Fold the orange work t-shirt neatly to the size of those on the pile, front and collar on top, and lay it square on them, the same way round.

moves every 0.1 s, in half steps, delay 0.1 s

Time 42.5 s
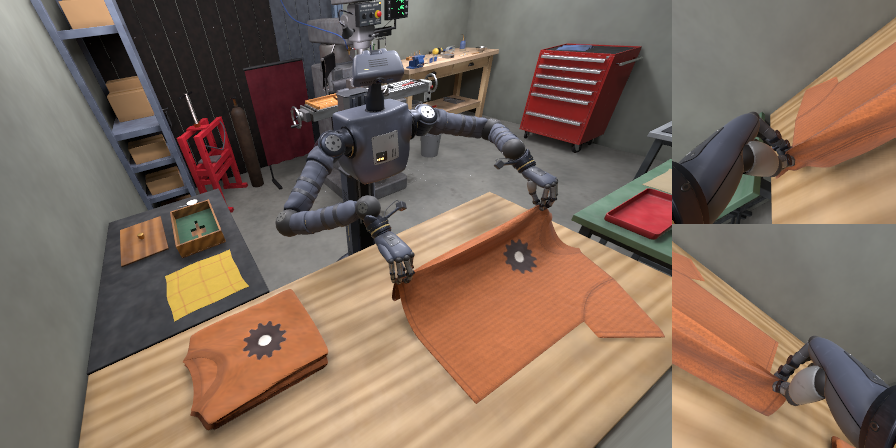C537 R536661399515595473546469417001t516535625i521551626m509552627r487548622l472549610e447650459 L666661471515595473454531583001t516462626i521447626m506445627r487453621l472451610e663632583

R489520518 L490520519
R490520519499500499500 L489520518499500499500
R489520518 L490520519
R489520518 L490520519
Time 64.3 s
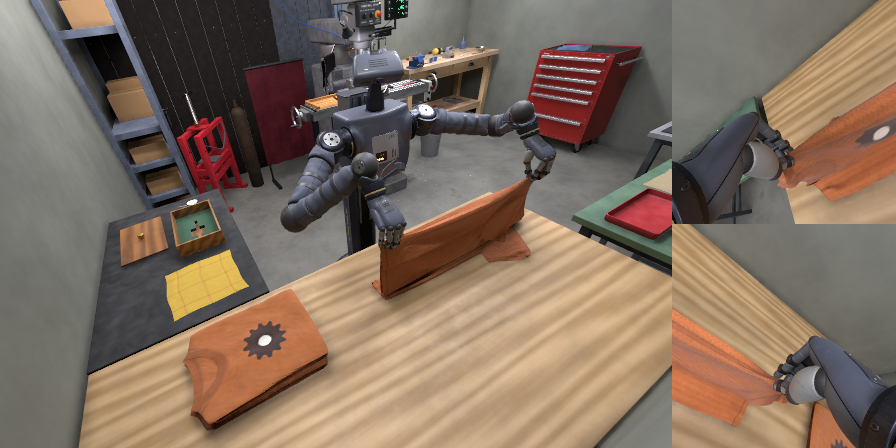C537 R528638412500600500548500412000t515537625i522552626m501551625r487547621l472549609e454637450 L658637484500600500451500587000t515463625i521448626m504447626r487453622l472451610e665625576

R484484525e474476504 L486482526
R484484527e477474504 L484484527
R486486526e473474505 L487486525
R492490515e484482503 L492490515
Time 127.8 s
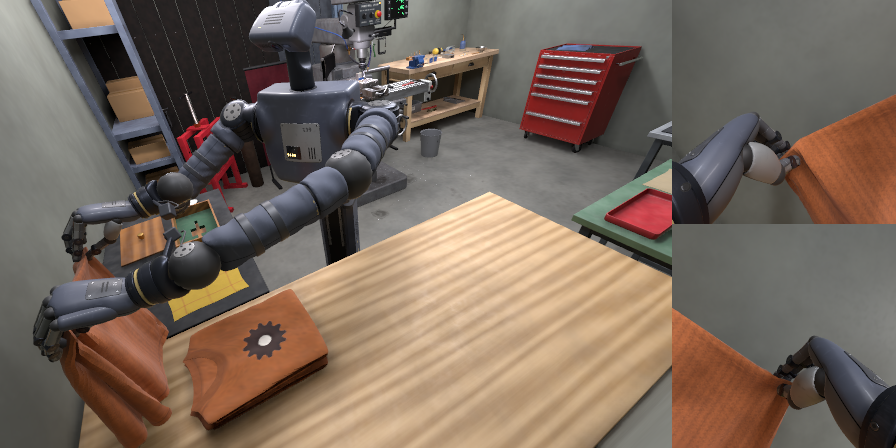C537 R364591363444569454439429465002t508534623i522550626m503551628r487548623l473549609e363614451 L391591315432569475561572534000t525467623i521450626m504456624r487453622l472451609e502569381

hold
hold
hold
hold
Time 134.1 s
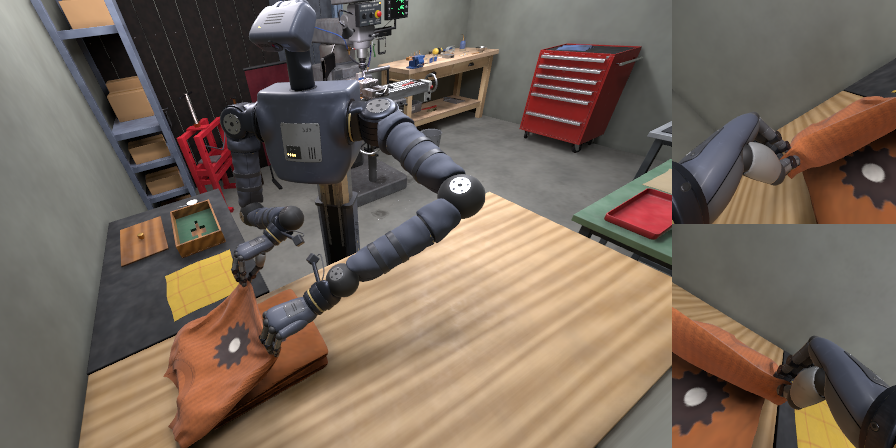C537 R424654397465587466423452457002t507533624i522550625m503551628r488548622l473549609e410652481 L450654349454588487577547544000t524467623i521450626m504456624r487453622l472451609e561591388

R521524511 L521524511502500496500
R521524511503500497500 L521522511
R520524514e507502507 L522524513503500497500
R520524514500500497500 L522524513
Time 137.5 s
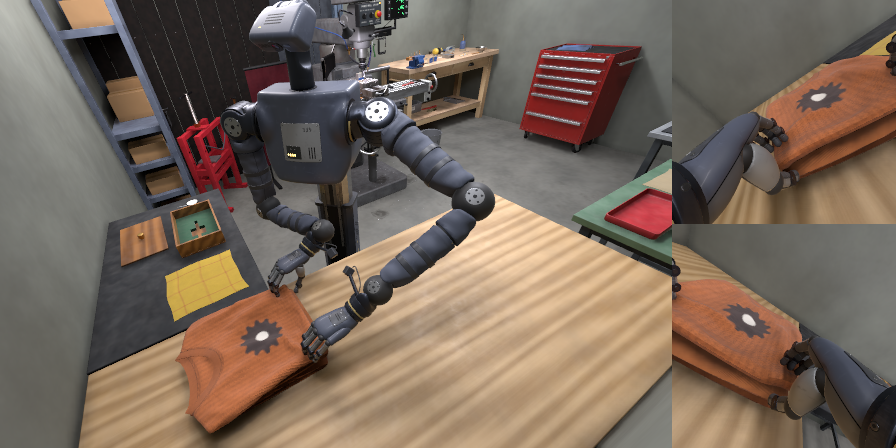C537 R446681410474592472419463454049t516515624i521579625m504578625r488576622l472577609e422654492 L473680362462592492581537546047t514484624i521422625m504423625r488425622l472422610e574604402

Ri500498501l500501500 Lm500501500
R501500501t500501500 L501500501i500501500
R504498502 L503500503
R505498503 L507500505
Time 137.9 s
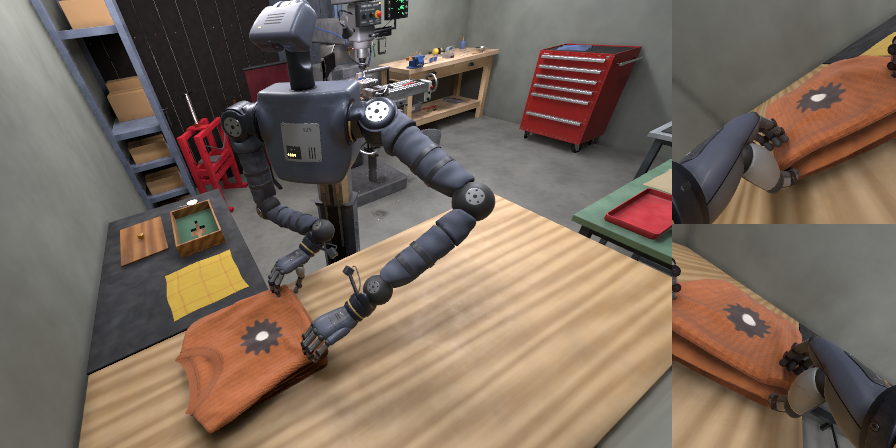C537 R446681410474592472419463454045t515517624i521577626m504577625r488576622l473579609e422654492 L473680362462592492581537546044t515483624i521424625m504424625r488423622l472421610e574604402

R507500505 L508498503
R507500505 L507498502
R505500503 L505500503
R504500502 L504500504
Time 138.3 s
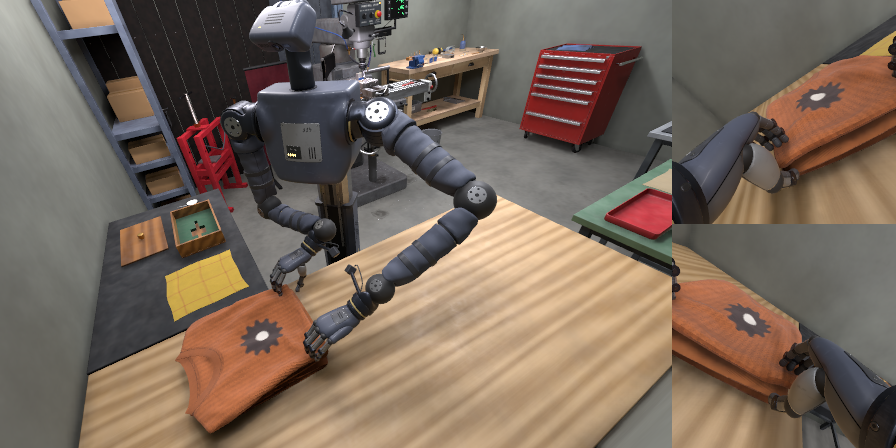C537 R448680411474592472419463454045t515517624i521577626m504577625r488576622l473579609e423654492 L475680363462592492581537546044t515483624i521424625m504424625r488423622l472421610e575604403

R505500503 L505500503
hold
hold
hold
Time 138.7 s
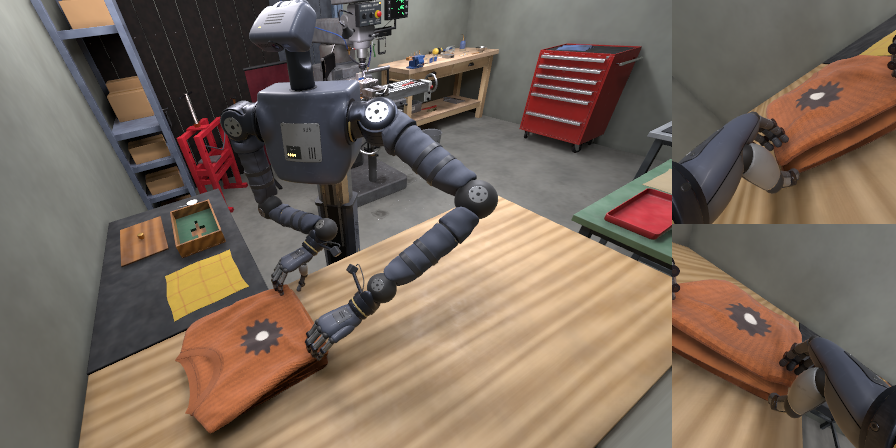C537 R448680411474592472419463454045t515517624i521577626m504577625r488576622l473579609e424653493 L476680363462592492581537546044t515483624i521424625m504424625r488423622l472421610e576604404

hold
hold
L499500501
L497500503
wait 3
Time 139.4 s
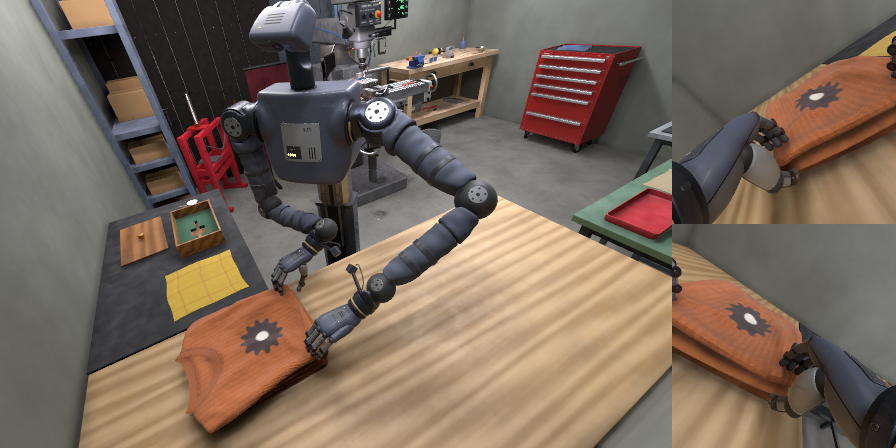C537 R448680411474592472419463454045t515517624i521577626m504577625r488576622l473579609e424653493 L475680364462592492581537546044t515483624i521424625m504424625r488423622l472421610e576604404

R500484500 L500484500
R501470501 L501470499
R501464501500498500500e510500502 L501464499501502499500
R497466500e511500506 L501466501
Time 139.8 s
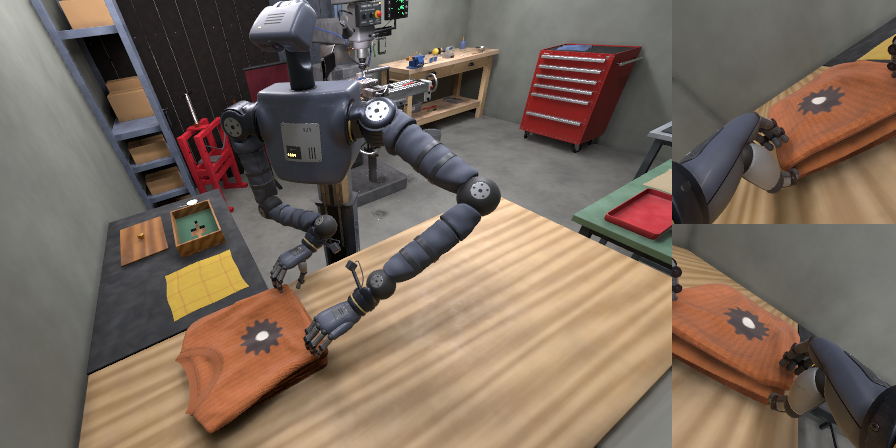C537 R449676411474592472419463454045t515517624i521576626m504577625r488576622l473579609e424653492 L475676364462592492581537546044t515483624i521424625m504424625r488423622l472421610e577601403

R483470496503496497500e502500511 L499464499500500497500
R466472492504492496500e484500509 L495464497500500494500
R457472490507492496500 L492464497502500493500
R454472490507492496500 L490464498502498493500
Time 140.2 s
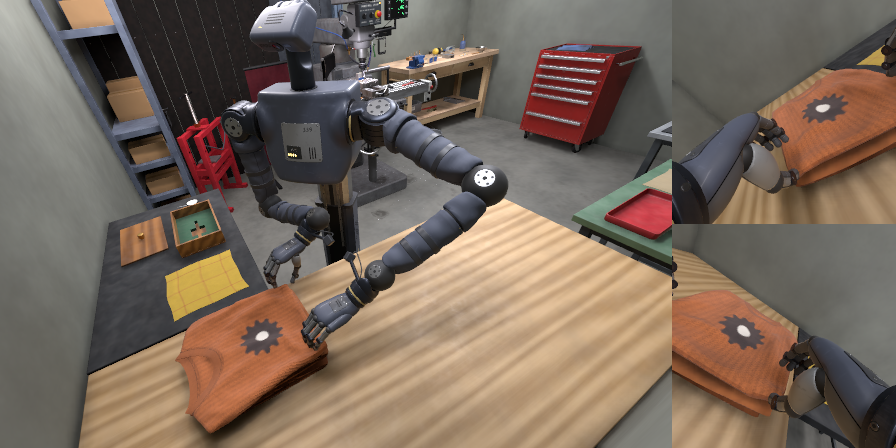C537 R444669410477594473421466450045t515517624i521576626m504577625r488576622l473579609e424654494 L475668363465593493582534546044t515483624i521424625m504424625r488423622l472421610e577592399

R455472489506490495500 L492464497502498493500
R457474490506490495500 L493464495502500493500
R458474492506492495500 L493464495501500492500
R459472491504492496500 L492464497501500492500
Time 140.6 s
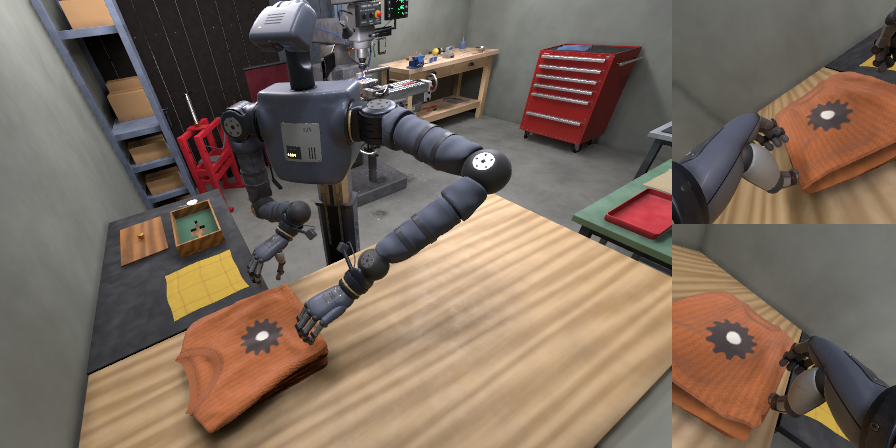C537 R434664408483596477423472442045t515517624i521576626m504577625r488576622l473579609e417654494 L474661362470595494583529547044t515483624i521424625m504424625r488423622l472421610e574580393

R460470488506488498500 L492464497502498493500
R462468488509484498500e484498491 L489462497502498493500e473436484
R464466489509482498500e460496479 L490460495503498492500
R465466491506482498500 L490458495503496492500
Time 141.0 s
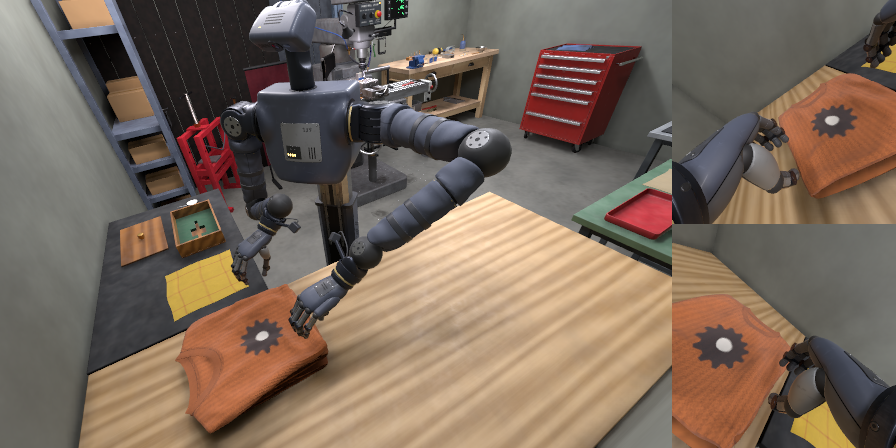C537 R426657406487597481429478433045t515517624i521576626m504577625r488576622l473579609e412653492 L472652361475597494584524548044t515483624i521424625m504424625r488423622l472421610e569568390

R462466488506482498500 L488458495502496490500
R465466488509482498500 L488460495502498490500
R465464488509482498500 L490460495502498493500
R465466488509482498500 L490460495502496493500
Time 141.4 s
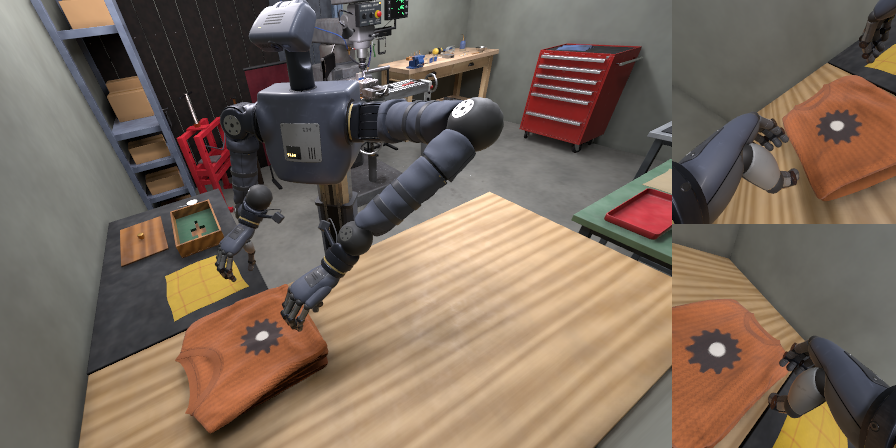C537 R418649403492598485439483423045t515517624i521576626m504577625r488576622l473579609e403652487 L470643360482598496584518551044t515483624i521424625m504424625r488423622l472421610e561553388

R465466488507482499500 L490458495503496492500e468440507
R464466489507482499500 L490458495502498490500e475452508
R465466491507482496500 L489460494502498490500e481460509
R467466490507482496500 L489460494503496492500e480462510
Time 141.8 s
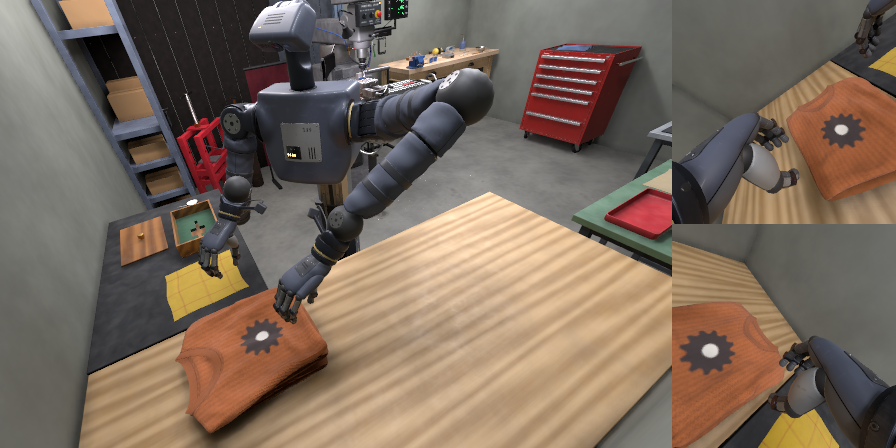C537 R411642401495599490450489414045t515517624i521576626m504577625r488576622l473579609e396649481 L468634359488599497584512553044t515483624i521424625m504424625r488423622l472421610e555541389

R465466488507482499500 L490460495503496492500e478460511
R464466487507482499500e452474470 L490460495502496493500e479462513
R465466488509482498500e451472469 L489460497502498493500e479464513
R464466489509482498500 L489460497503498492500e485470513
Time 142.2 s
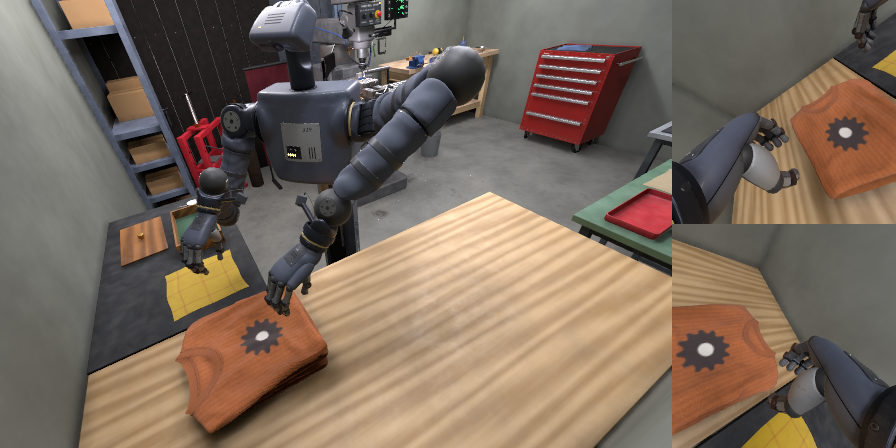C537 R403634398497600495462495408045t515517624i521576626m504577625r488576622l473579609e388645474 L466626358494600498583506556044t515483624i521424625m504424625r488423622l472421610e551532392

R465464488506482498500 L490458495503496492500e492482509
R469468490506482498500 L492462494503496492500e501494504
R482480495 L496478498e503500500
R493492498 Le503502500
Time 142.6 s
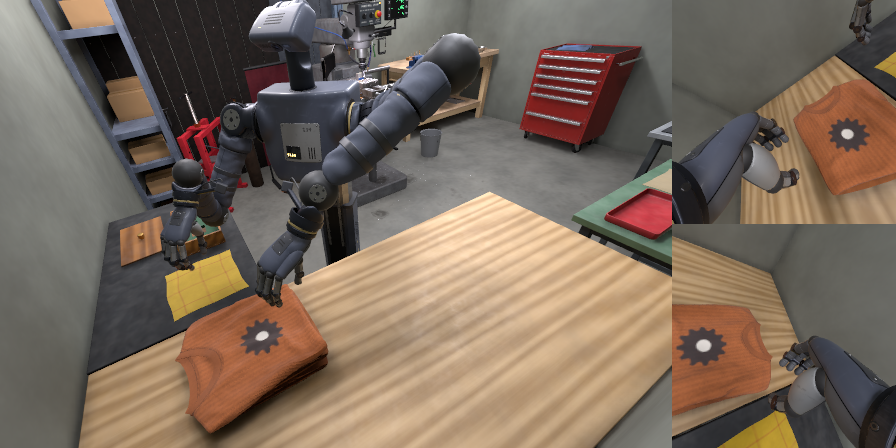C537 R396627396500600500475500403045t515517624i521576626m504577625r488576622l473579609e381640468 L464617357500600501582500557044t515483624i521424625m504424625r488423622l472421610e549528394

R500500500500500500500
L500498500
hold
R500500500 B500500499
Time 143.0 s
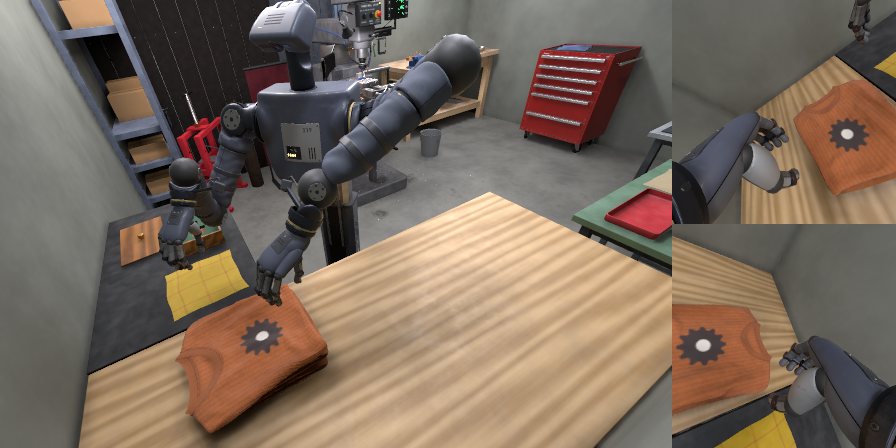C537 R396627396500600500475500403045t515517624i521576626m504577625r488576622l473579609e381639467 L464617357500600501582499557044t515483624i521424625m504424625r488423622l472421610e549528394

B500500492
B500500480
R499500501 B500500465
L494500502 B500500452
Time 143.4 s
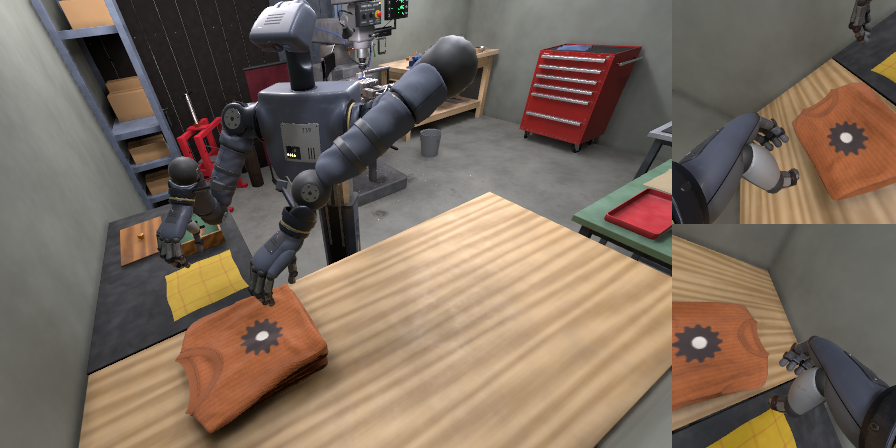C537 R393627399499600500471500404045t515517624i521576626m504577625r488576622l473579609e380639470 L459617357500600501584500554044t515483624i521424625m504424625r488423622l472421610e547528392

R496500504 B500500442
B500500434
R499500501 L499500501 B500500429
B500500427
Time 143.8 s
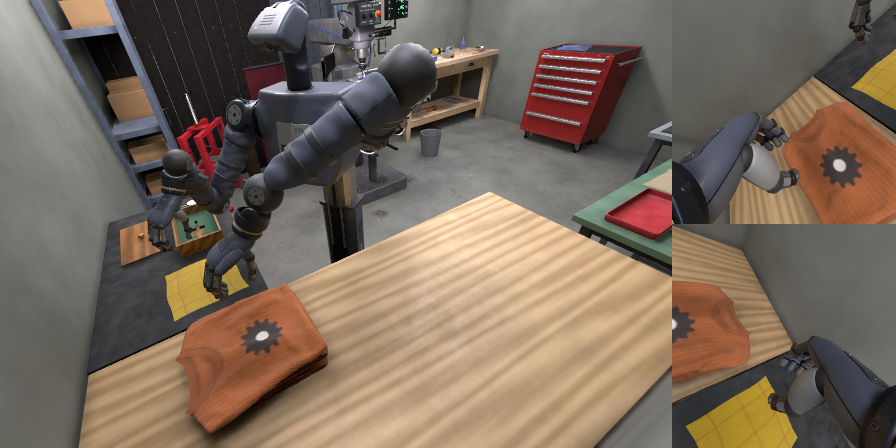C537 R376627417500600500454500411045t515517624i521576626m504577625r488576622l473579609e377639487 L434617364500600501593499538044t515483624i521424625m504424625r488423622l472421610e528528382

B500500429
B500500432
B500500439
B500500448
